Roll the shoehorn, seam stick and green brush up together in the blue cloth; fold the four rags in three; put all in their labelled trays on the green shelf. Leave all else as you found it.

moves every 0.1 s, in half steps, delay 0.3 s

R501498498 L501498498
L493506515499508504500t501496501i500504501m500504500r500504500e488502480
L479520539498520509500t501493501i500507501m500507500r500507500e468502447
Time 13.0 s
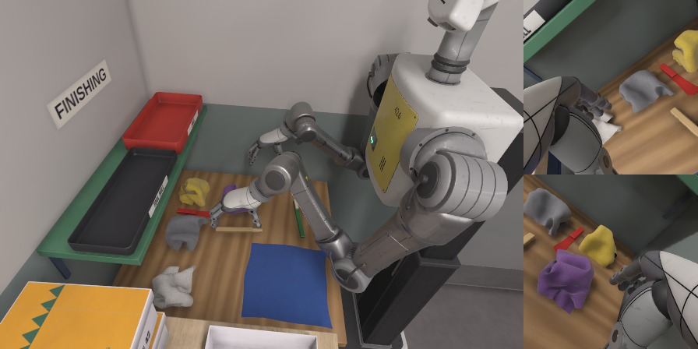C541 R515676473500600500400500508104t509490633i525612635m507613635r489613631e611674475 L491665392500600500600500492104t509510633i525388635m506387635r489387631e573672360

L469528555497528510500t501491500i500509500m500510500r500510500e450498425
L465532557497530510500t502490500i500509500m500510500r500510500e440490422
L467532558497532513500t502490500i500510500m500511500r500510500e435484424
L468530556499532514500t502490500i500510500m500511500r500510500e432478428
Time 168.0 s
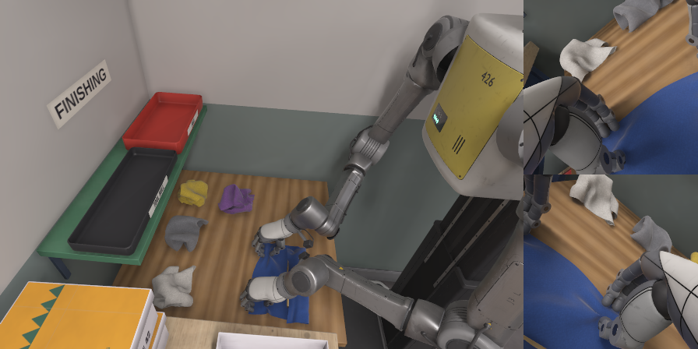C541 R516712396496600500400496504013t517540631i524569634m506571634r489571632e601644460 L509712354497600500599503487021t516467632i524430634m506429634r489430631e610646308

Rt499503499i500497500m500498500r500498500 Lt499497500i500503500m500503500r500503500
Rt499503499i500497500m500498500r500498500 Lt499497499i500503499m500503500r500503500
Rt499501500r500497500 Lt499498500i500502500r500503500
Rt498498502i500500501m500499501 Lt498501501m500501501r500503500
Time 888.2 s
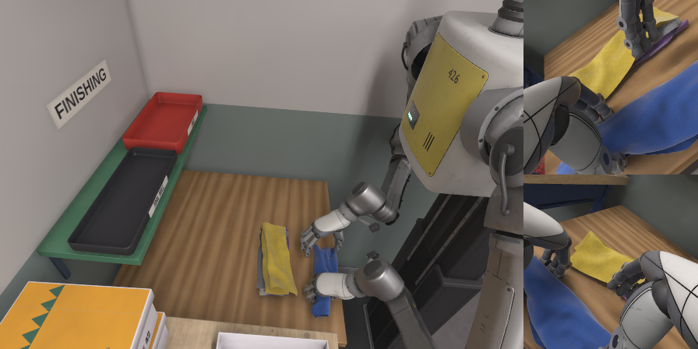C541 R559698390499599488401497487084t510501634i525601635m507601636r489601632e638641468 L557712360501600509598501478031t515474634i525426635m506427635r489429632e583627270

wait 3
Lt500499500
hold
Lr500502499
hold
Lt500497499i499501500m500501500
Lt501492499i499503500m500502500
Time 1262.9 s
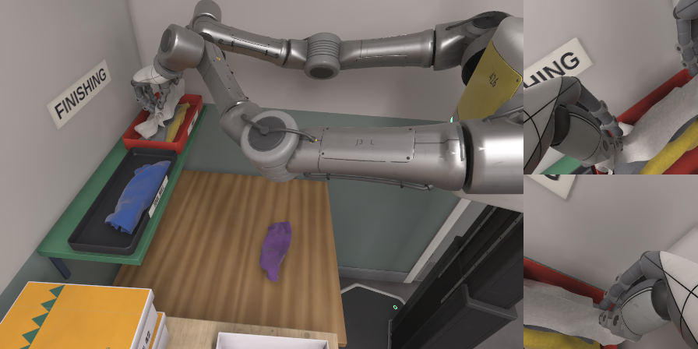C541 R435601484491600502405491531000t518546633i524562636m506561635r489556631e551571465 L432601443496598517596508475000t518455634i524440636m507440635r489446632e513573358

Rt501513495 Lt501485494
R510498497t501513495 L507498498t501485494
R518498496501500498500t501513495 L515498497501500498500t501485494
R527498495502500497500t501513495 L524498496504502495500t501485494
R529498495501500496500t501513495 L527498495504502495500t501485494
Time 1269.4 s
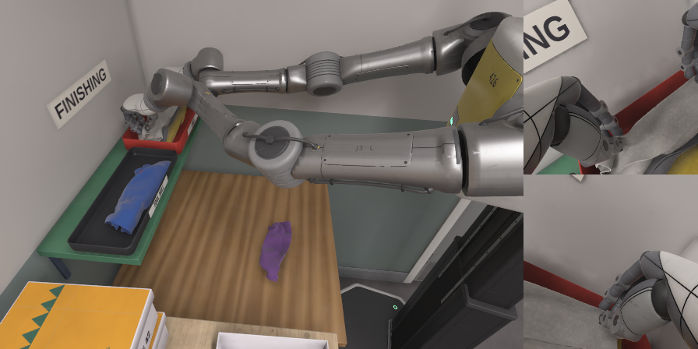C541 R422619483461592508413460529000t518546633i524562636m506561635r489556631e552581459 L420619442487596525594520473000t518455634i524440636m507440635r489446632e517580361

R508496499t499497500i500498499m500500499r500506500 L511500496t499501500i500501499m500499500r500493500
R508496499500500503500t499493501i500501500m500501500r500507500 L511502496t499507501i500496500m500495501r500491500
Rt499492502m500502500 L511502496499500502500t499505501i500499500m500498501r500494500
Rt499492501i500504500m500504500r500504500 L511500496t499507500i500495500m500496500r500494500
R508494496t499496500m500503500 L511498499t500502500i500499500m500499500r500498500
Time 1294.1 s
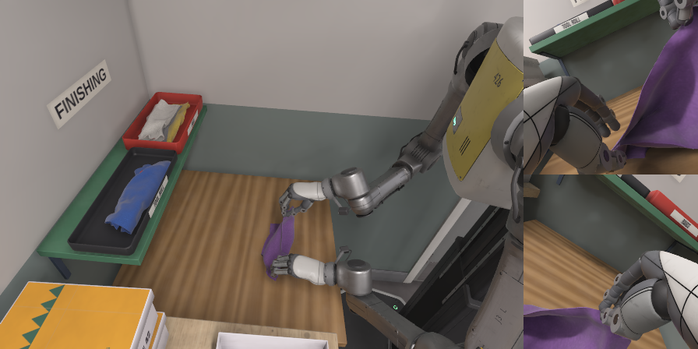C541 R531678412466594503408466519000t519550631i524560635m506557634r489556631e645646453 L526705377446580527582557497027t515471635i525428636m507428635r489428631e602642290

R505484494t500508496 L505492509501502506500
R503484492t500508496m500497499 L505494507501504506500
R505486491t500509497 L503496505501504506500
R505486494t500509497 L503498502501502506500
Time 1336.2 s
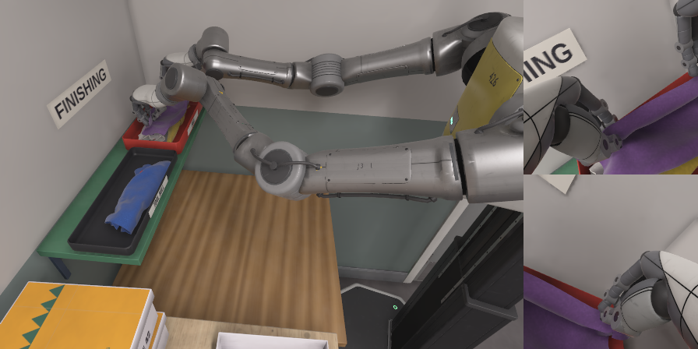C541 R432609485470595512411468533000t519551632i525559635m506557635r489554631e557587467 L426613444479594527591529472000t518452633i525440635m506442635r489446631e520590359

R527512495503504510500t500510496 L519502495501500511500t501488495
R527510495502504507500t500510496 L518502496501500511500t501488495
R524508496502504507500t500510496 L515500497501500511500t501488495
R518506496503504510500t500510496 L512500497502500514500t501488495
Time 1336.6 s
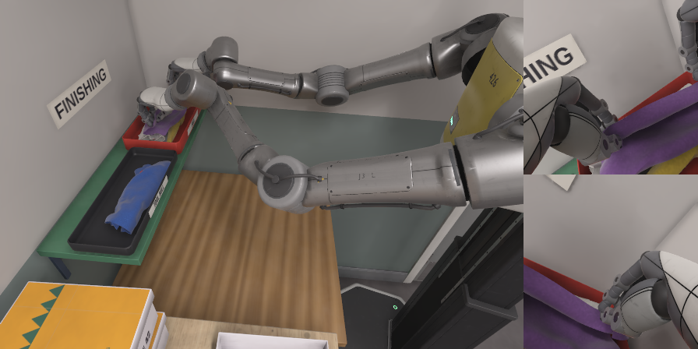C541 R436612484464592513414462534000t519551632i525559635m506557635r489554631e563596470 L429614444471592528589536472000t518452633i525440635m506443635r489446631e522595355

R512504497502504507500t500510496 L510500497501500511500t501488495
Rt500510496 L507500498t501488495
Rt500510496 Lt501488495
Rt500510496 Lt501488495
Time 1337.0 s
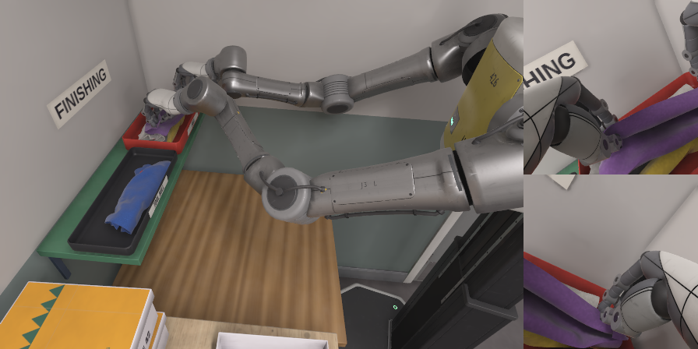C541 R440614483459590516418456536000t519551632i525559635m506557635r489554631e568603470 L431614444463588528585544472000t518452633i525440635m506443635r489446631e524600353

Rt500510496 Lt501488495
Rt500510496 Lt501488495
Rt500510496 Lt501488495
R503498500499500494500t500510496 L502496497499500494500t501488495
R502500501500498484500t500510496 L504498495500500484500t501488495
R500498500499498476500t500510496 L504498495500500477500t501488495
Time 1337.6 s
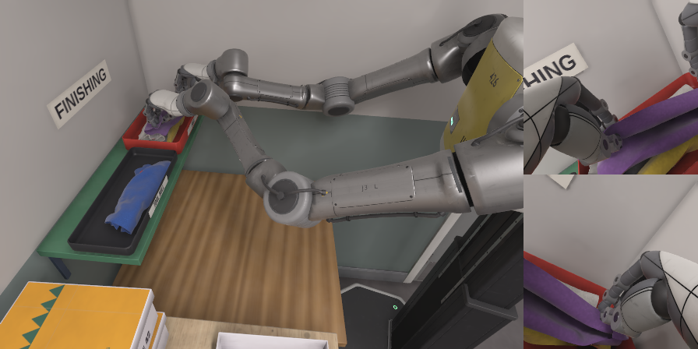C541 R441614483458589517419455537000t519550632i525559635m506557635r489554631e568604470 L432614444461588528584546472000t518452633i525440635m506443635r489446631e525601353

R501500498497498472500t500510496 L505496497500500477500t501488495
R501498498497498472500t500510496 L505496497499500476500t501488495
R503498500497498472500t500510496 L505496497500502474500t501488495
R503496500497498472500t500510496 L505496497500502474500t501488495
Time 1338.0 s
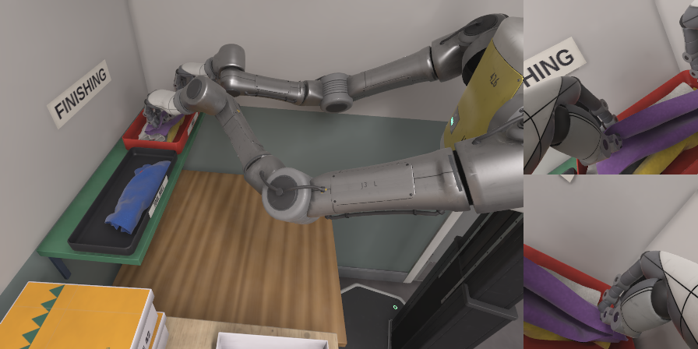C541 R441615484467593516414463536000t519551632i525559635m506557635r489554631e565600470 L432615444469591529588538472000t518452633i525440635m506443635r489446631e524599354

R501496498497498472500t500510496 L504496495499500476500t501488495
R500496500498498473500t500510496 L502496497499500476500t501488495
R498496499498498473500t500510496 L502496497500500474500t501488495
R501496498499498479500t500510496 L501496496500500474500t501488495
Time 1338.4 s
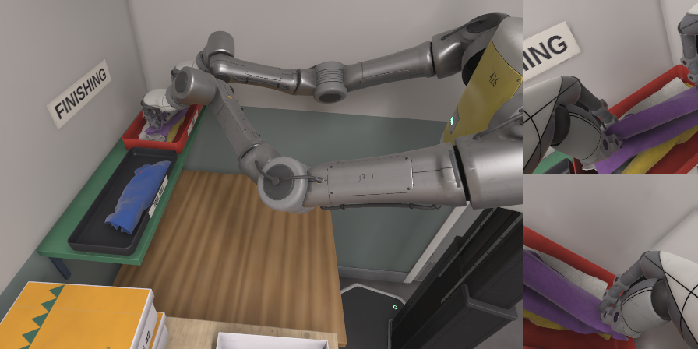C541 R441616484486598513408482536000t519551632i525559635m506557635r489554631e559590467 L433615444486595529593522472000t518452633i525440635m506442635r489446631e521594356

Rt500510496 L500496497499500476500t501488495
Rt500510496 L502496497499500482500t501488495
R507496501500500500500t500510496 Lt501488495
Rt500510496 L507496498500500497500t501489495
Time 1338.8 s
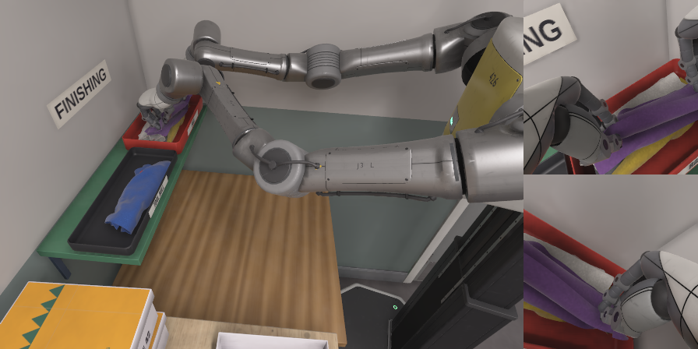C541 R441615484504599511406500534000t519551632i525559635m506557635r489554631e551576461 L434615444503596528596505472000t518452633i525439635m506442635r489446631e519587360

Rt500510496 Lt501489495
Rt500510496 Lt501488495
Rt500510496 Lt501488495
R507498498t500510496 Lt501488495
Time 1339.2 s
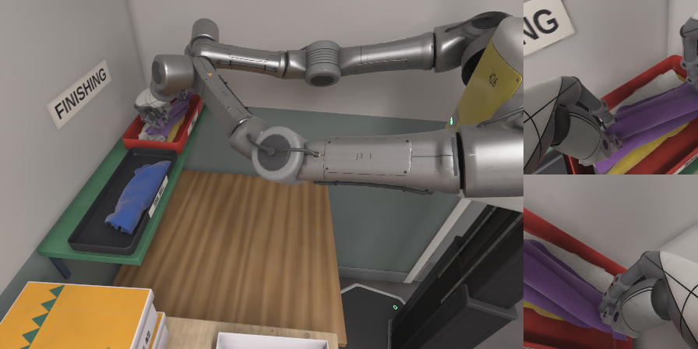C541 R441615484505599510406502534000t519551632i525559635m506557635r489554631e550575461 L434615444511595528596497472000t518452633i525439635m506442635r489446631e518582363

Rt500510496 Lt501488495
Rt500510496 Lt501488495
R498492499502500504500t500510496 L497494498499500504500t501488495
R486480499501500511500t500510496 L486488499501502511500t501488495
R477470500502500517500t500510496 L478482498502502517500t501488495
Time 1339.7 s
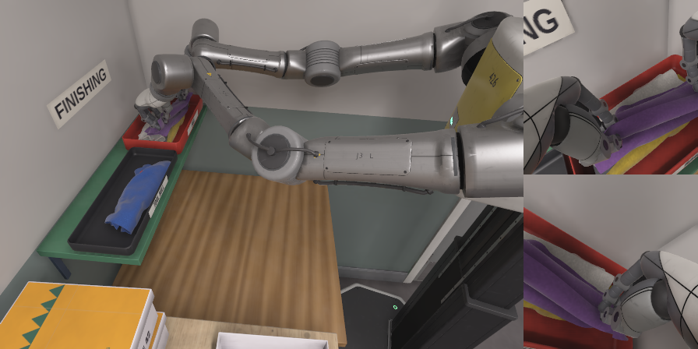C541 R441615484506599510406502534000t519551632i525559635m506557635r489554631e550575461 L434615444511595528596497472000t518452632i525440635m506443635r489446631e518582363

R476472501502500520500t500510496 L478482498502500520500t501488495
R480476500502500520500t500510496 L483484499502500520500t501488495
R484480500502500520500t500510496 L486488499504502521500t501488495
R489484501502500520500t500510496 L488490499504502521500t501488495
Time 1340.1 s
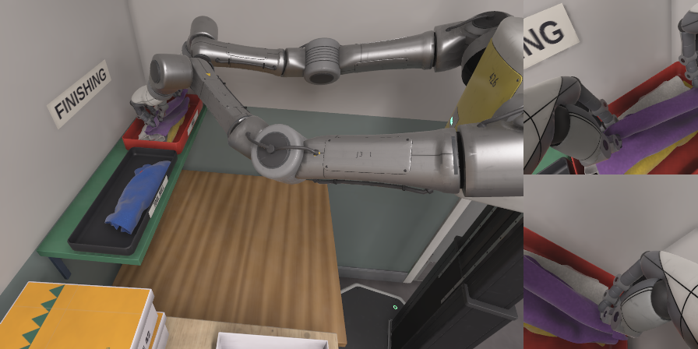C541 R437612484499599511406496534000t519551632i525559635m506557635r489554631e549573460 L430613444505596528596503471000t518452632i525440635m506443635r489446631e518581363

R493490499502500520500t500510496 L491494498502500520500t501488495
R497492498502500520500t500510496 L497496498502500520500t501488495
R501494498502500520500t500510496 L500496497502502520500t501488495
R506500499502500520500t500510495 L502500497504502518500t501488495e503516487
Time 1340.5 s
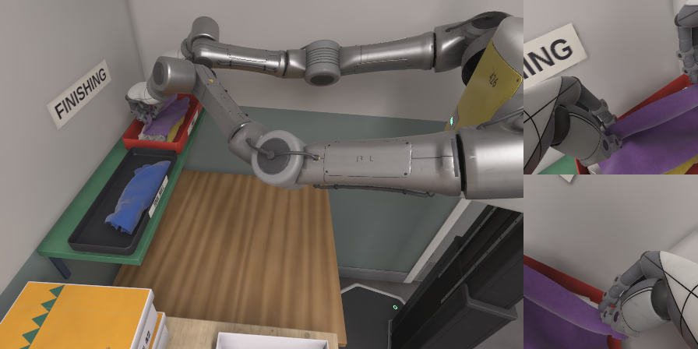C541 R432608485487598513408483534000t519551632i525559635m506557635r489554631e550574461 L426611444492595530594517470000t518452632i525440635m506443635r489446631e518584361

R510506497504502518500t500510495 L507502498504502518500t501488495
R512512497502504517500t500510496 L511508496503502515500t501488495
R515520497503504515500t500510496 L512512497503502515500t501488495
R518522496503504515500t500510496 L512514497503502515500t501488495
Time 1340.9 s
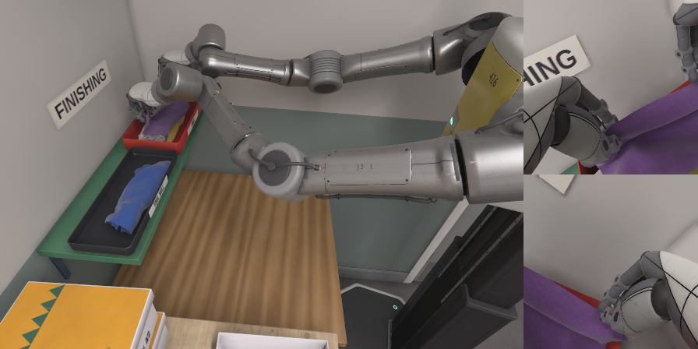C541 R430608485472595514411469534000t519551632i525559635m506557635r489554631e554582465 L424610444478592532590532470000t518452632i525440635m506443635r489446631e519588358

R521522496503504515500t500510496 L514512496502502517500t501488495
R522520497503504515500t500510496e524538509 L515510497502502517500t501488495
R522516497503504515500t500510496 L518508496503504515500t501488495
R524514499503506515500t500510496 L518506496504504514500t501488495
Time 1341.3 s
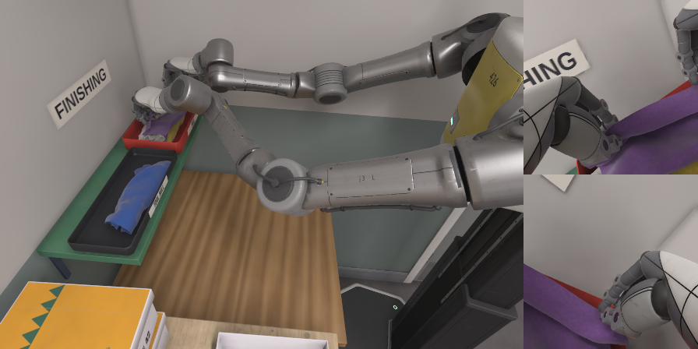C541 R432611484462591517416459536000t519550632i525559635m506557635r489554631e559592467 L426613444468589534585542470000t518452632i525440635m506443635r489446631e521595354

R525512497503506515500t500510496 L519504495503504515500t501488495
R524510496503506515500t500510496 L518504494503502515500t501488495
R520508498503506515500t500510496 L515502494503502515500t501488495
R513504500504504511500t500510496 L511502496504502511500t501488495
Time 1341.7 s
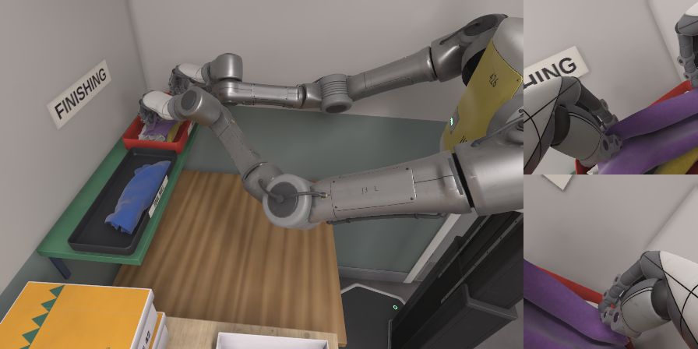C541 R436614484455587520422450538000t519550632i525559635m506557635r489554631e566601469 L428614444461585536580551469000t518452632i525440635m506443635r489446631e524602351

Rt500510496 L507500498502502507500t501488495
R503500500t500510496 Lt501488495
Rt500510496 Lt501488495
Rt500510496 Lt501488495
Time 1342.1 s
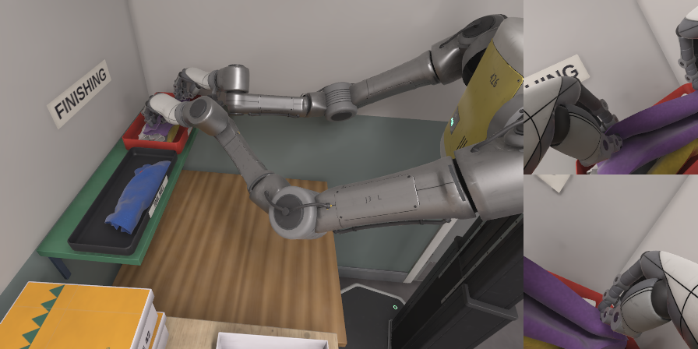C541 R439616484447581524429442539000t519550632i525559635m506557635r489554631e570607468 L430615444453579539574560468000t518452632i525440635m506443635r489446631e528607349

Rt500510496 L502496497t501488495
Rt500510496 Lt501488495
R503496500t500508496i498491497m500497498 L501494498500500497500t500490496i498509497m500504499
R501492498498500499500t499501499i499495498m501500499r500503500 L503492500498500496500t500497499i499505499m500501500r500497500
R500488497498500496500t498492502i500501500m501504501r500508500 L504490501499500494500t499506501i499499499m501496500r500492500
R500486497499500494500t498489502i500503500m500506501r500509500 L506490499t498509502i500498500m501494501r500491500
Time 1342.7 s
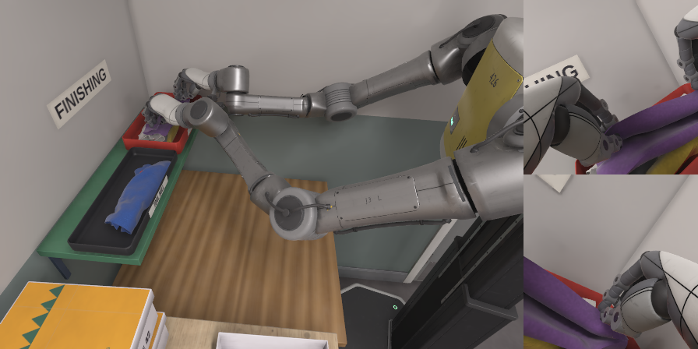C541 R439616484447581524429442539000t519550632i525559635m506557635r489554631e570608468 L430615444452579539573560468000t518452632i525440635m506443635r489446631e528608349

R499486494501500496500t498489502m500505501 L506490499501500496500t498509502i500498500r500494500
R501488493501500496500t499492501i500504500m500505500r500505500 L507492501499500494500t499507501i500496501m500496501r500496500
R502490494501500496500t499497500m500502500r500502500 L507492501499500494500i500497500m500497500r500497500
R501490496498500496500t499497500i500504500m500503500r500504500 L507492501499500494500t500503500i500496500m500496500r500496500
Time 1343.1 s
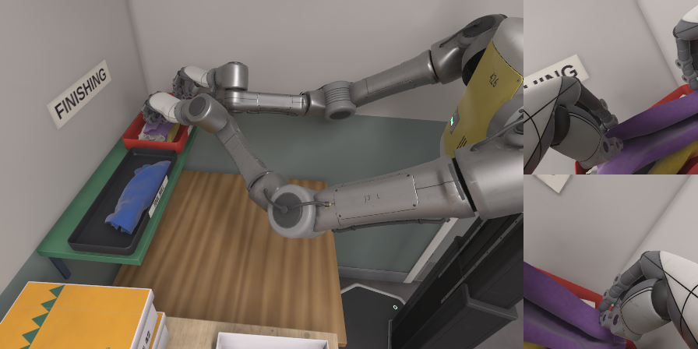C541 R438615484449583524427444539000t517544634i525560635m507561635r489561631e569606468 L431614444455580538575558468002t517457634i525439635m507439635r489439631e527606349

R502490497499500494500 L508492499499500494500t500501500i500499500m500499500r500498500
R504492495499500494500m500502500 L510494497499502494500t500501500i500498500m500498500r500498500
R508494493499500494500t500499500 L509496495501502493500
R511494493501500493500i500501500 L511496493501500493500t500501500
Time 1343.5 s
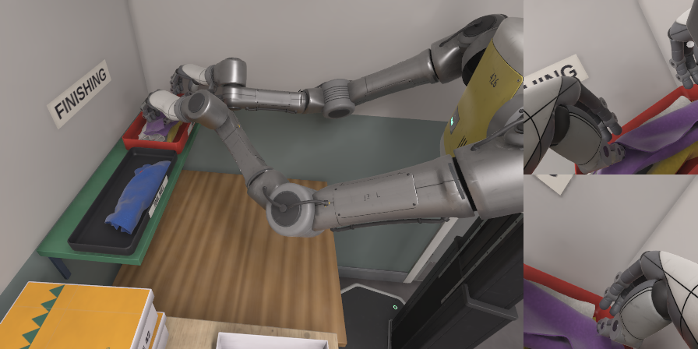C541 R438613483451584524426446539012t516537634i525564635m506565635r489565631e568604468 L431613445457582538577555468012t516464635i525436635m507435636r489435631e526605349

R512494494499500492500t500499500m500501500 L513494493501500493500t500501500
R514496496499500492500 L516496492501500493500
R514494496501500493500t500499500r500501500 L515494494501500493500t500501500i500499500
R514494496501500493500 L515496494499500492500
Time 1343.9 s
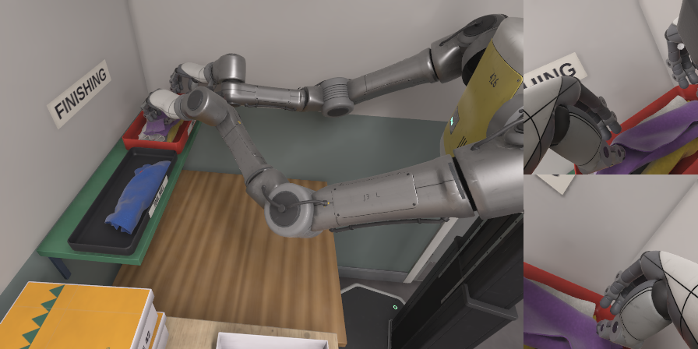C541 R439612482455586523424449540016t516535634i525566635m506567635r489567631e567603468 L433612444462584539579551467016t516465635i525433635m507433636r489432631e525604348

R514494496498500493500t500499500i500501500 L515494494501502493500m500499500r500499500e491488493
R511492496498500493500 L513494493501502493500e491490493
R511490496501500493500m500501500 L513492493499500494500t500501500e492492497
R511488496501500493500 L515492491498500493500e496494499
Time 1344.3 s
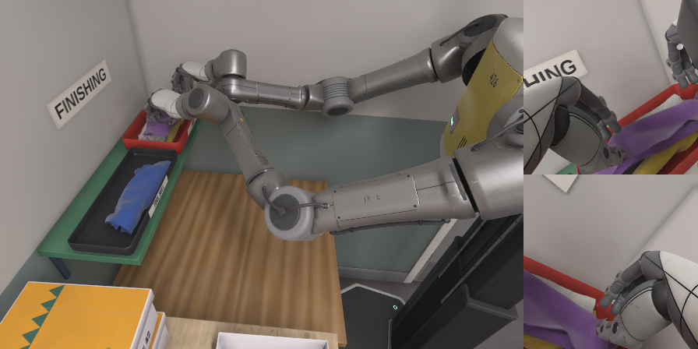C541 R441612481460589523420454540018t516534634i525567635m506568635r489568631e567603468 L436612443467586539582547468018t516466635i525432635m507433636r489432631e525605347

R511486496499500494500i500501500r500501500 L513488493499500494500i500499500e494492501
R509484495499500494500 L512488494501500493500
R507484495501500493500t500498500i500502500m500501500r500502500 L509486495499500492500t500501500i500498500m500498500r500498500
R504480495499500492500 L504482495499500492500
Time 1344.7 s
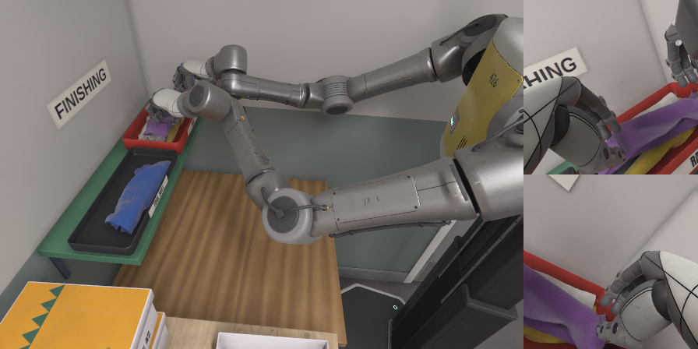C541 R443611481465591523418458540019t516533634i525568635m506568635r489568631e566602468 L439611442471588539584543467019t516467635i525432635m507432636r489431631e524604344

R504480495497500490500t500497500i500502500m500502500r500502500 L502480494500500490500t500502500i500498500m500497500r500497500
R504478495499500489500m500502500 L502478494500500490500
R502476497500500490500t500498500i500502500m500503500r500502500 L502476494500500490500t500502500i500498500r500498500
R502474497499500492500 L502472497500502490500t500502500m500499500
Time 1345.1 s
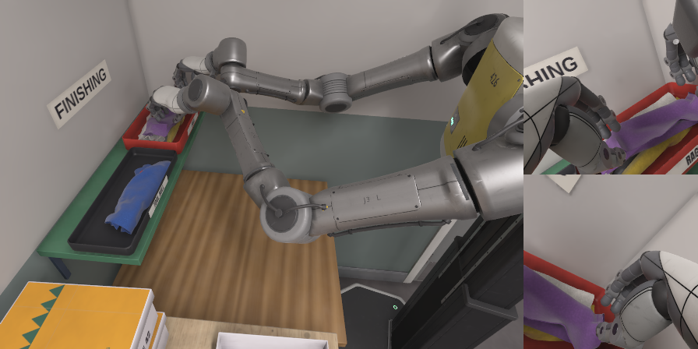C541 R444608480469593522416463540022t515532634i525570635m507569635r489570631e565600468 L440609441476589538587538467021t515468635i525430635m507430636r489430631e523602344

R502472497499500492500t500498500i500502500m500502500r500502500 L502470497500502490500t500502500i500498500m500498500r500498500
R502470497500500490500r500502500 L502466497500500490500t500502500i500498500
R502476497501500493500m500501500 L502472497501500493500
R502486497
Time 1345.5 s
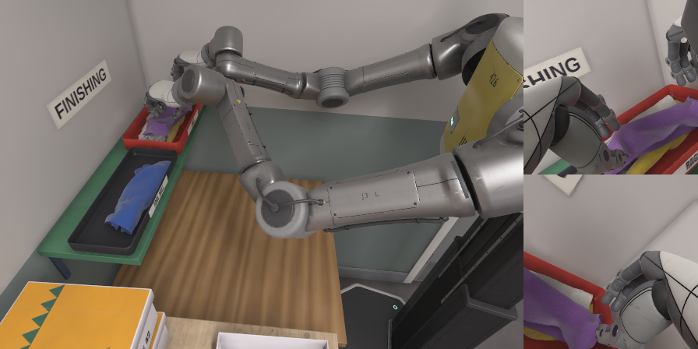C541 R445604479476595521414469540027t515529634i525572635m507572635r489572631e561595468 L440604440483590539589531467026t515470635i525428635m507428636r489427631e520599344

hold
L503496500
hold
hold
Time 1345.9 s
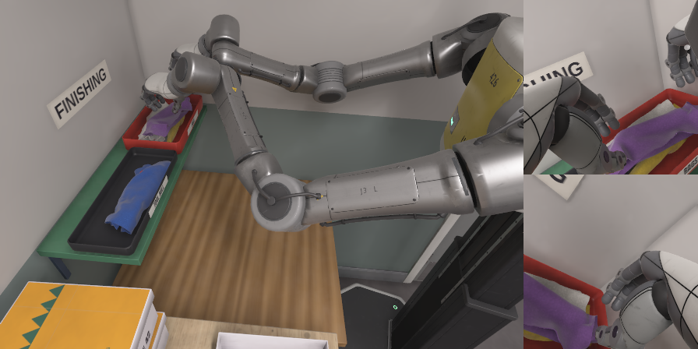C541 R445599479481596521412473540029t515528634i525573635m507574635r489574631e559591467 L440600440487591539590527467029t515472635i525426635m507427636r489426631e518595345

hold
R503498500 L502498501
hold
hold
hold
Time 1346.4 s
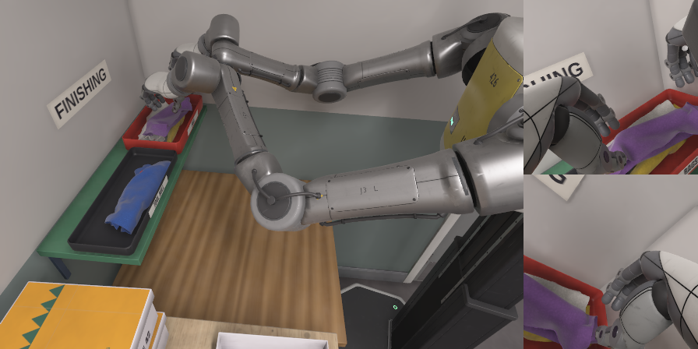C541 R445599479481596521413473540029t515528634i525573635m507574635r489574631e559591467 L440600440487591539590527467029t515472635i525426635m507427636r489426631e518595345

R525498481499500502500 L505496478498498499500t500503500i500498500m500498500r500498500
R548498464500500503500e522534507 L505496458494496498500t499506500i500494500m500494500r500494500
R560500456501500506500 L507494447494496498500t499509500i500491500m500491500r500491500
R560500456 L507494447495498496500t499508500m500492500r500492500
R559502457500500503500 L504498450495498496500i500496500
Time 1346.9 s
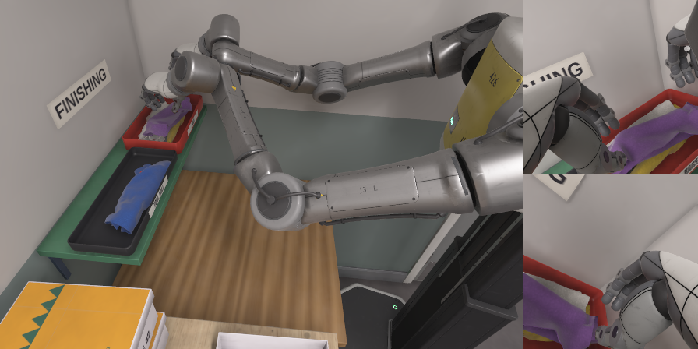C541 R446599478480596521413473540029t515528634i525573635m507574635r489574631e560592467 L440600439487591539591526467030t515472634i525426635m507426636r489425631e518595344

R558504459500500503500 L501498450494496498500
R558506462500500503500 L498498450492496497500
R558506465500500503500t500498500i500502500m500501500r500501500 L498498450494496495500
R558510465499498502500t499495500i500505500m500505500r500505500 L500498452494496495500t500503500i500496500m500497500r500497500e492490471
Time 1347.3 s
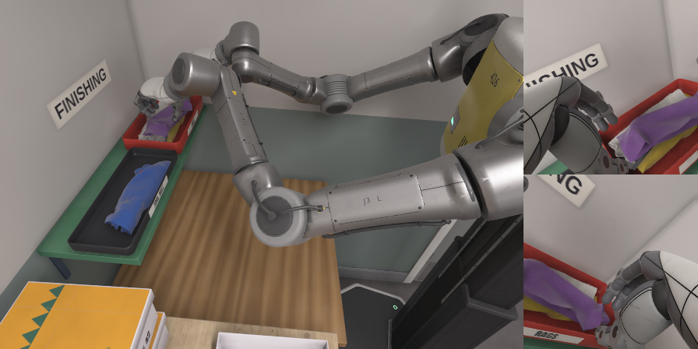C541 R458600469476595522414469540029t515528634i525573635m507574635r489574631e566602468 L441599428488593535592524468049t513482634i525417635m507417636r488416631e518596337

R558516465497496500500 L500498452492496497500t499507500i500493500m500493500r500493500
R557528466497494500500 L497498452492496497500t499509500i500491500m500491500r500491500
R558538469497492500500e544542502 L497500452492496497500
R556550471497492500500e550544501 L497502452492496497500
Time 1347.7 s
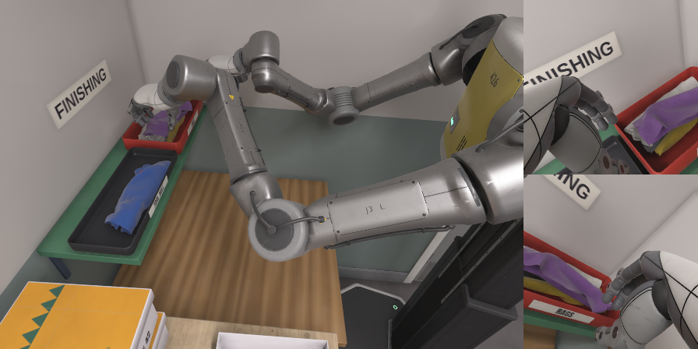C541 R469601462473594521414467540033t515526634i525575635m507575635r489576631e573611466 L440599417490595531593520470051t513483634i525416635m507415636r488415631e517596330

R556560471497494500500e555546498 L497502452492496497500
R556570471497494500500 L496502451492496497500
R555576472497492500500 L494504452491496495500
R555582472497492500500 L494504452491496495500
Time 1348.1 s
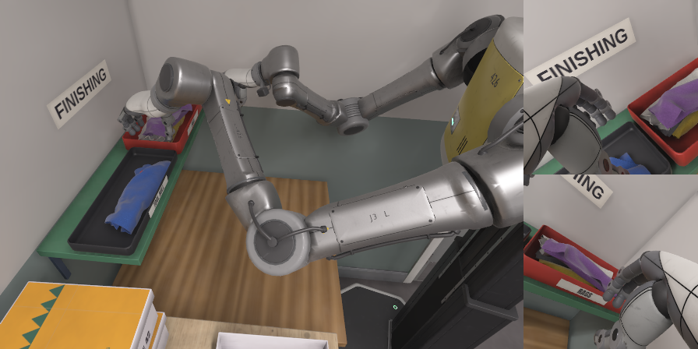C541 R481609455471594518413466536039t514523634i525578635m507579635r489579631e583621466 L439600407491596525595516472068t512491634i525407635m507407636r488406631e517596324

R555588475497494500500 L495504455492496497500
R555594475497494500500e582540496 L497502472
R551592477499494502500e578532501 L500500490498500499500
R533558488499496502500e550518501
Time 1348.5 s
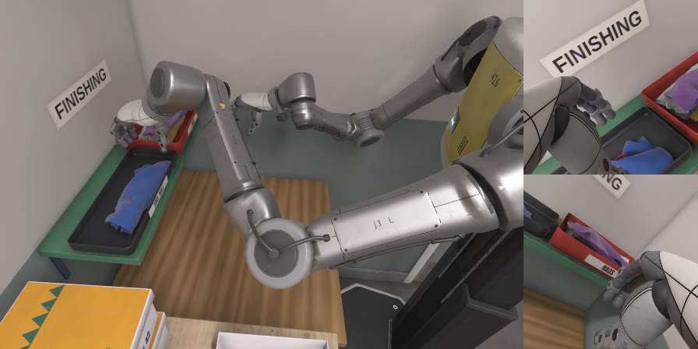C541 R490622449470594516412466533039t514523634i525578635m507579635r489579631e598631465 L438601398493598520596512474069t512492634i525407635m507407636r488406631e516595319

R514522498e517506501
R503502500
hold
hold
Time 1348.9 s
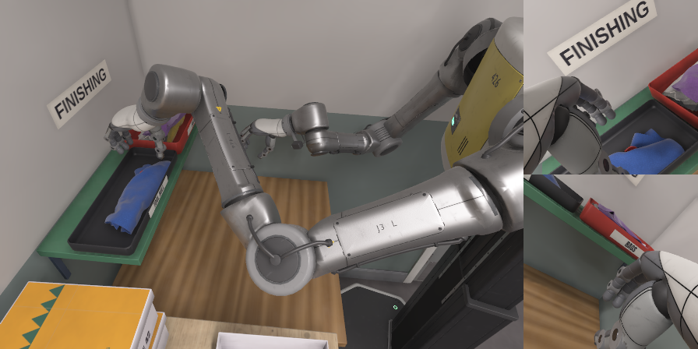C541 R501641444469594514411466529039t514523634i525578635m507579635r489579631e613638464 L437602393494598518596510475069t512492634i525407635m507407636r488406631e516595317

hold
hold
R502496501 L504496501
hold
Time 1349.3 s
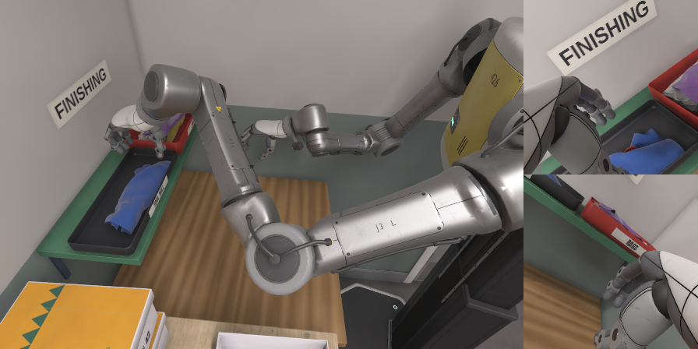C541 R501642444468594513411466529039t514523634i525578635m507579635r489579631e614638464 L437602393494598518596510475069t512492634i525407635m507407636r488406631e516594317

R502498501
hold
hold
L499502476497498500500t500502500i500498500m500498500r500498500
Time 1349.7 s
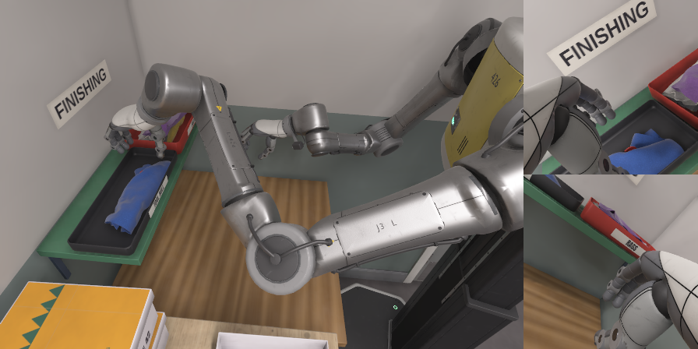C541 R501642444468594513411466529039t514523634i525578635m507579635r489579631e613638464 L437601393494598518596510475069t512492634i525407635m507407636r488406631e516594317

L493508451
L491512440496498499500i500498500
L492514445496498499500
L493516454496498499500
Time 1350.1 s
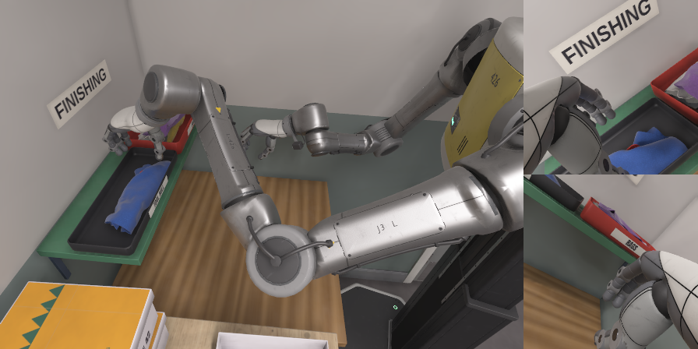C541 R501642444468594513411466529039t514523634i525578635m507579635r489579631e613638464 L437602391494598517596510475070t512492634i525406636m507406636r488406631e516595316

L493516461494498501500
L495514468494498501500
L497518472496496499500
L497520475498494499500
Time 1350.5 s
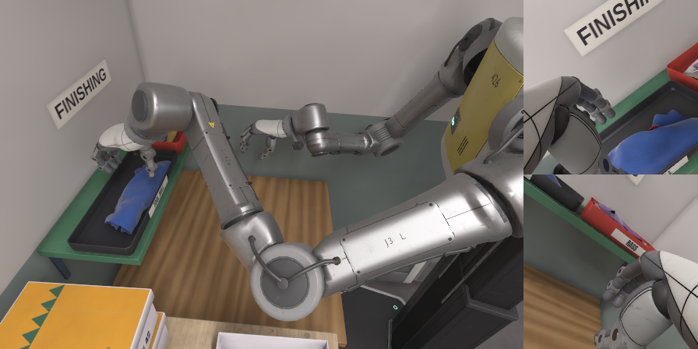C541 R501642444468594513411466529039t514523634i525578635m507579635r489579631e613638464 L434606379494599514597509476072t511493634i525405636m507405636r488404631e518596309

L497520478498494499500
L496522482497494500500
L498522486496496499500
L501514493
